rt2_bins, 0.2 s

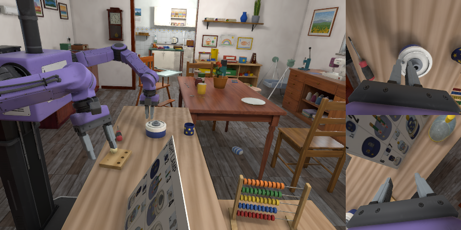R 441 -379 991, 29 -13 -95, -66 -75 -10, 60. L 514 169 878, 0 0 -100, 99 -13 0, 16. Base. Camera 643 -925 1328, 0 93 -37, 100 2 5

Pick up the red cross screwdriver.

0 122 165 116 137 134 119 92 128 154 139 128 128 128 212 128 128 128
